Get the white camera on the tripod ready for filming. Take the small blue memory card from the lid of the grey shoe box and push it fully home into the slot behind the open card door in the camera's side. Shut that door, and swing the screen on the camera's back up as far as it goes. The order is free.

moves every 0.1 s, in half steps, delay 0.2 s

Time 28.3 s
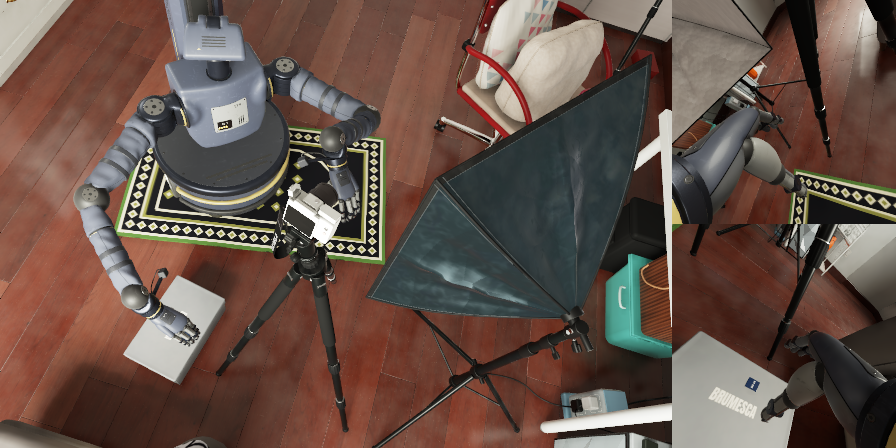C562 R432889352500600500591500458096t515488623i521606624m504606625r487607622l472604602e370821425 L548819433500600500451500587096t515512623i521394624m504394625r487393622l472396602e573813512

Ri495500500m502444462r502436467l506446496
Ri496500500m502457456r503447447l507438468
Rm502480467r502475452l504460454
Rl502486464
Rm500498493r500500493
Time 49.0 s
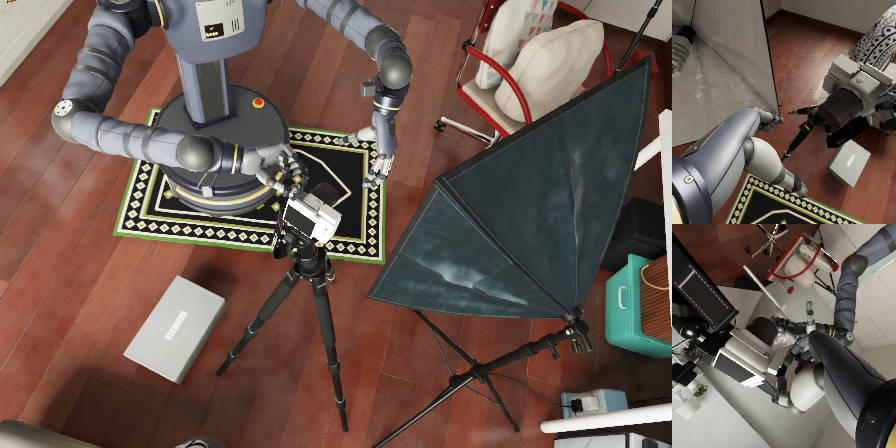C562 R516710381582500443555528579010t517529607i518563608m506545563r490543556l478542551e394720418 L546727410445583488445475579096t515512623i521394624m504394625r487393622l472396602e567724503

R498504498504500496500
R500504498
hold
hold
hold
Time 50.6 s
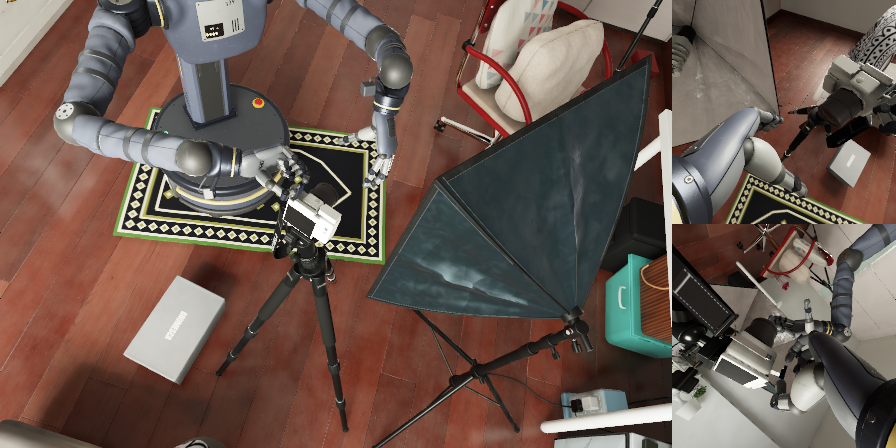C562 R516711380582500443555523580018t517524607i517569608m506544570r490541561l478540555e394723418 L546727410445583488445475579096t515512623i521394624m504394625r487393622l472396602e567724503

Rm500500502l500500502
R500494502502500502500r500500502
R502484502502502504500l500500501
R504478504505504508500r500501501
R506478505511504515500r500501501
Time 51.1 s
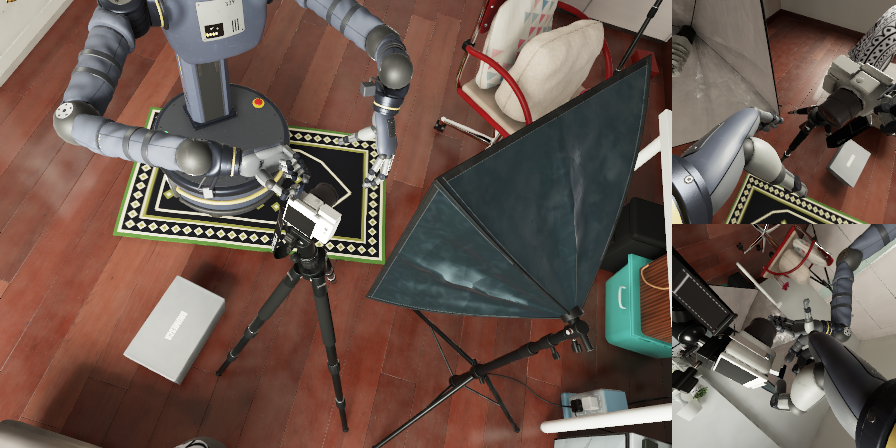C562 R516710380582502443555524580017t517524606i517569608m506544574r490539565l478539559e394721418 L546727410445583488445475579096t515512623i521394624m504394625r487393622l472396602e567724503

R508482503514504519500
R508486501516506524500
R504492498514506519500
R500496498507504511500
R500500500
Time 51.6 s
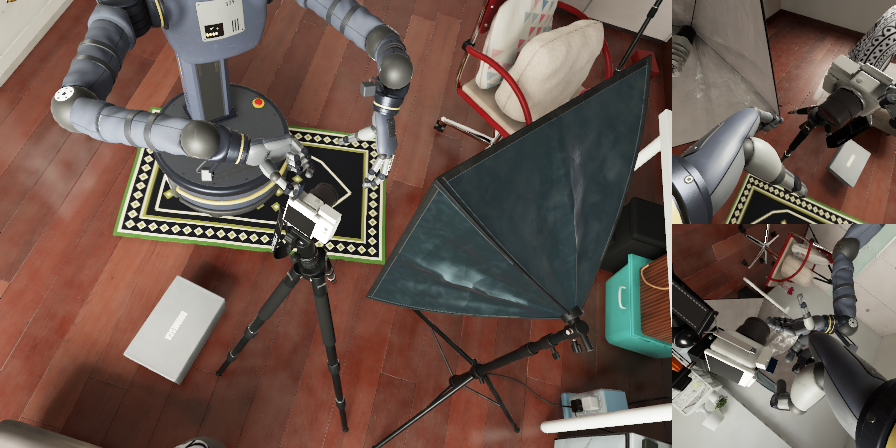C562 R517706380577522441555523580018t517524606i517569608m506544574r490540566l478539560e398708418 L546727410445583488445475579096t515512623i521394624m504394625r487393622l472396602e567724503

hold
hold
R500498500503502506500t501505500i501494500
R500498500509504513500
R502500500511506515500
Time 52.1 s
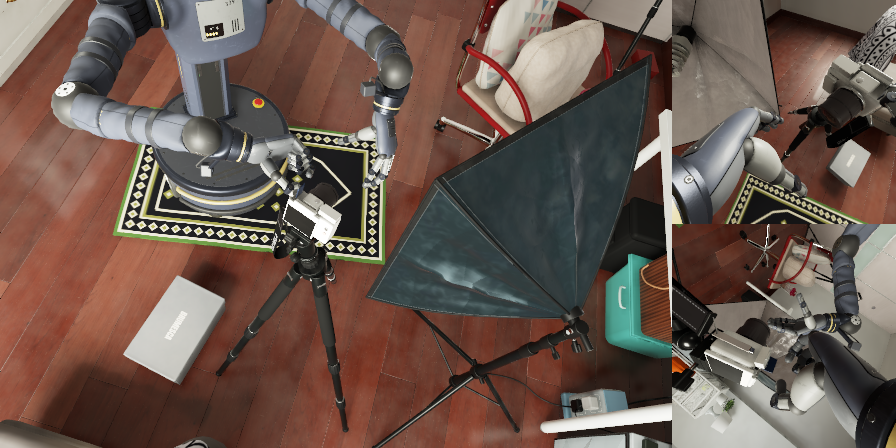C562 R517707380576526440555524580016t517525606i517569608m506544574r490540566l478539560e399707418 L546727410445583488445475579096t515512623i521394624m504394625r487393622l472396602e567724503

R502502500511506515500i501494500
R502500498511504515500t500501500i501494500
R502498498511504515500t500502500
R500500498513504515500t499503500i500494500
R502500500511504515500t499504500i500494500
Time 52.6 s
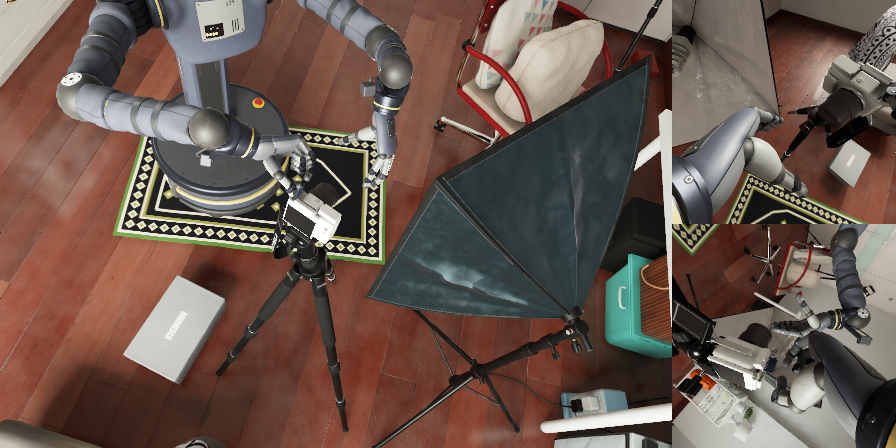C562 R518707380569541440555524580007t518529607i519560608m506544574r490540566l478539560e403701419 L546727410445583488445475579096t515512623i521394624m504394625r487393622l472396602e567724503

R502502498511506515500t500504500
R502500498511506515500t500504500i501495499
R500502500t500504500
R498506500t500504499
R498510498t500504500
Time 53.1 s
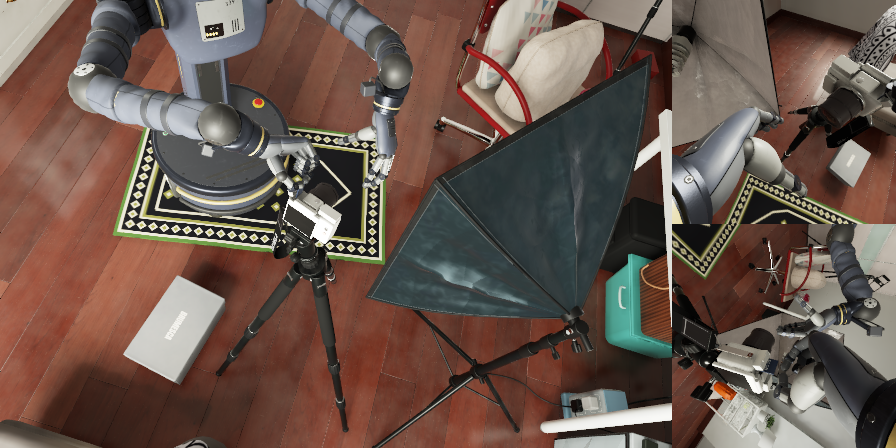C562 R518708380560555442556523580000t517535607i519552608m506544574r490540566l478539560e410696420 L546727410445583488445475579096t515512623i521394624m504394625r487393622l472396602e567724503

R498510498t500504500
R498510498t500504500
R498512498t500505500
R498514498t500502498i500497498m500500499r500500499l501500499
R496518496t501507495i501492495m500500497r500500497l501500498
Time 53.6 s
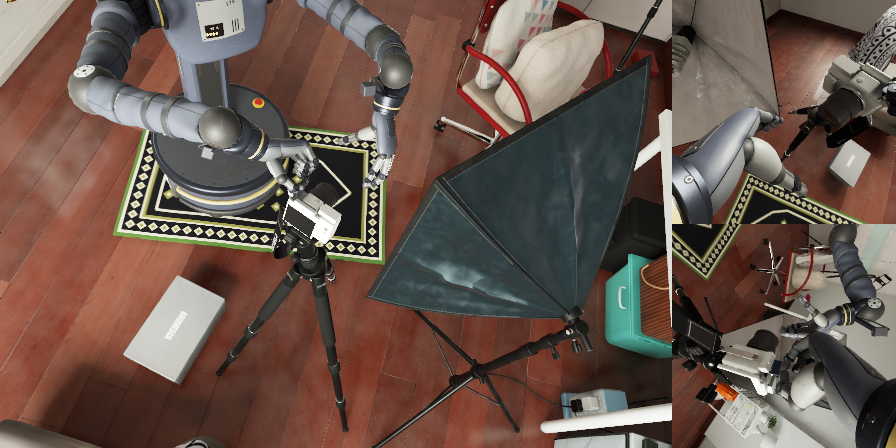C562 R517710379560555442556523580000t517540607i519552608m506544574r490540566l478539560e410697420 L546727410445583488445475579096t515512623i521394624m504394625r487393622l472396602e567724503

R497520494t503512491i503487491l501500497
R497522492t503515491i502486491m500500497r500500497
R497522492m500500497r500500497l500500498
R496518496i502487491m500500497r500500497l500500498
Rm500500497r500500497l500500498
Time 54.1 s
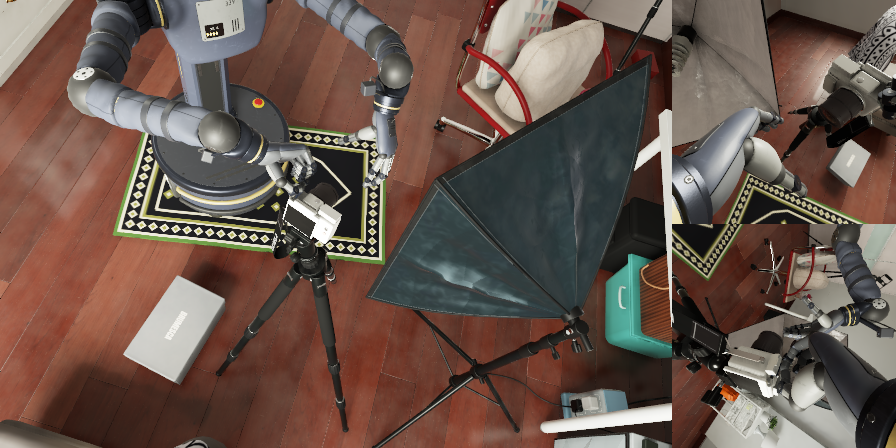C562 R517714379560555442556523580000t516541606i520550607m506544570r490540562l479540557e409699419 L546727410445583488445475579096t515512623i521394624m504394625r487393622l472396602e567724503

R500508498500500502500t504514491m500500497r500500497l501501498
Rm500500497l501501498
Rt503513492i502488492m500500497r500501497l500501498
R500506498t503507495i502493495m500500497l500500498
R500496500t502502498i501498498m500500497r500501497l500500498
R500486504t502500499i501500499m500501498l500501498
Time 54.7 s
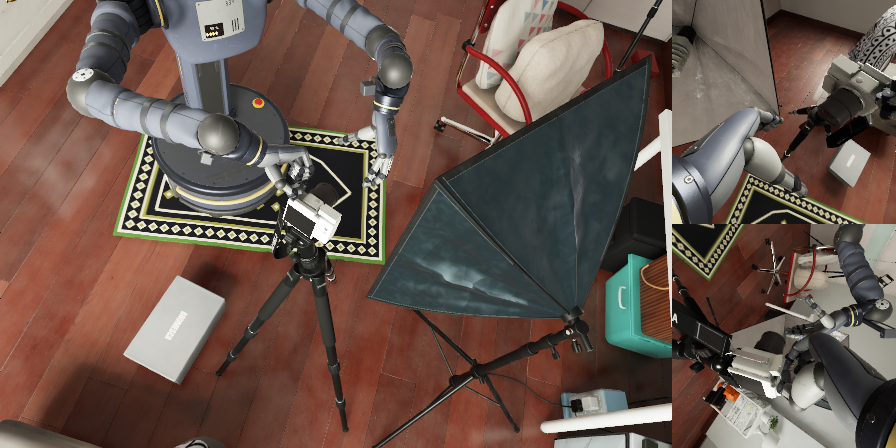C562 R517714379560555442556524580000t516541606i520550607m506544565r490540558l479541553e408699419 L546727410445583488445475580096t515512623i521394624m504394625r487393622l472396602e567724503

R493480511i501501500m500501500r499502500l500501500
R484482519t501500499m500500503r499501502l500500502
R476494518m500499504r500501503
R475506514r500500503l501499502
R479520508t500501500m500500502
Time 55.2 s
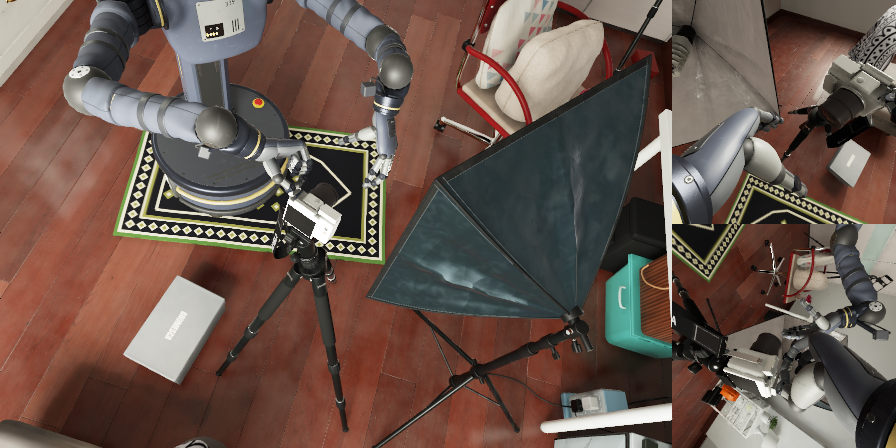C562 R515711381559556442555524580000t517540605i520551607m507545564r490542557l478541552e406697420 L546727410445583488445475579096t515512623i521394624m504394625r487393622l472396602e567724503

R488526503t501507497i501494497m500500502r500499502l501499501
R498518498t502512493i502489493m500501500r500499500
R508504495t502512493i501489493m500500497r500501497l500501498
R515492493t501507496i499494496m500500497r500501497l500501498
R517490491t502501499i501499499m500500497l500501498
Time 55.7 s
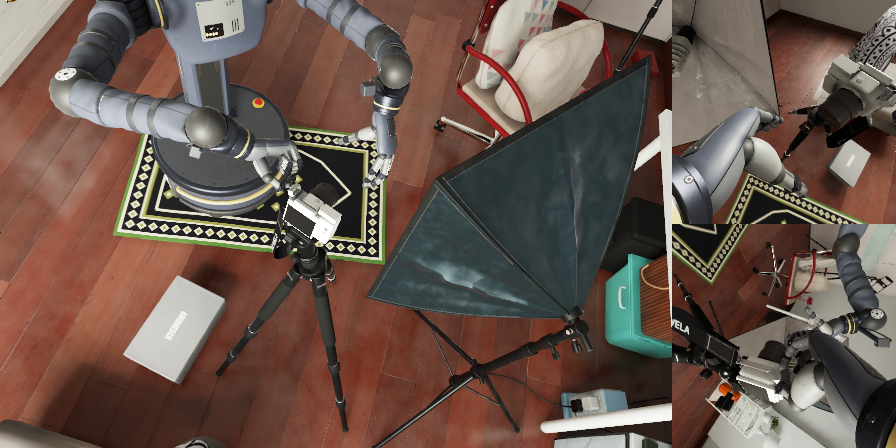C562 R511715382559556442556524580000t517541604i521550606m506544567r490541560l479540554e401699419 L546727410445583488445475579096t515512623i521394624m504394625r487393622l472396602e567724503

R519490490t502506497i501494496m500501497r500501498l500501498
R519492490t503512494i502489493m500501498
R517494489t503514493i502488492
R515500489i501488492
R511504491t504513492
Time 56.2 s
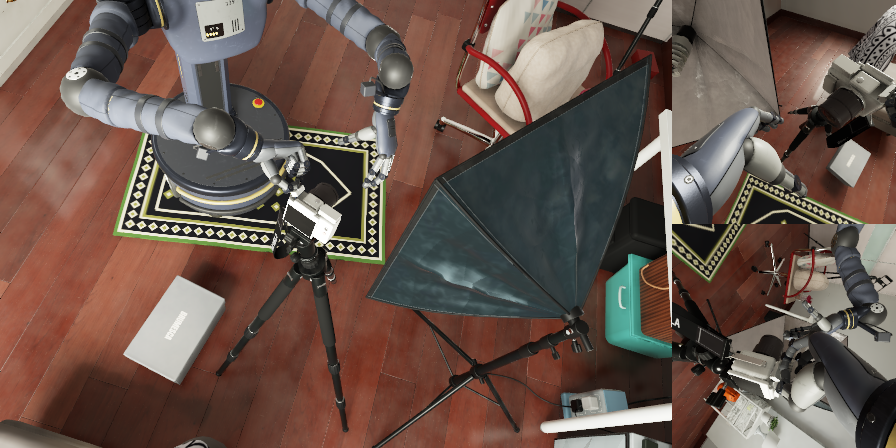C562 R515713380560556442555524580000t517541604i521550606m507545563r490543556l478542551e406698419 L546727410445583488445475579096t515512623i521394624m504394625r487393622l472396602e567724503

R505508492i503487491
R501510494t504514492
R501512494t503509495i502491494m500501498r499501498l500501499
R500512496t502504498i501495497m500501497l500501498
Rt502499500i501500500
